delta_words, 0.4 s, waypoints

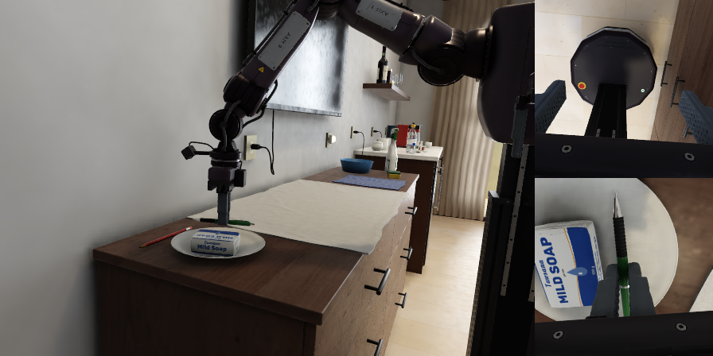R -87 224 803, 0 100 0, 13 0 99, 9. L 451 28 557, 0 100 0, -90 0 44, 110. Camera 1083, 1 16 99, 100 -5 0

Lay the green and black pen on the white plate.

R down 33 away 1 tipaway 0 close 8 L left 1
